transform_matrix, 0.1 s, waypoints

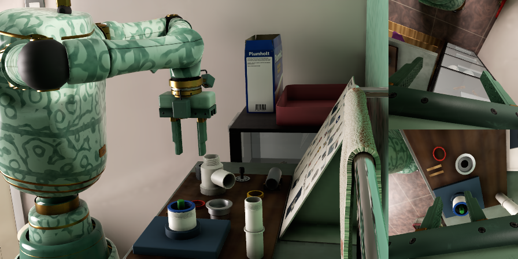R 459 -313 181, 0 -1 -100, 98 -20 0, 42. L 364 191 153, 0 0 -100, 0 100 0, 110. Base. Camera 634 -1375 514, -15 95 -26, 99 14 -6
right matrix: 0.202 0.979 0.002 0.459 0.979 -0.202 -0.010 -0.313 -0.009 0.004 -1.000 0.181; gripper: 0.042
left matrix: -1.000 0.000 0.001 0.364 0.000 1.000 -0.001 0.191 -0.001 -0.001 -1.000 0.153; gripper: 0.110
base: 0.000 0.000 0.000

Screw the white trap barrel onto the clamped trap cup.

right matrix: -0.760 0.650 0.003 0.477 0.650 0.760 0.002 -0.200 -0.001 0.004 -1.000 0.163; gripper: 0.058
left matrix: -1.000 0.000 0.000 0.365 0.000 1.000 0.000 0.192 0.000 0.000 -1.000 0.154
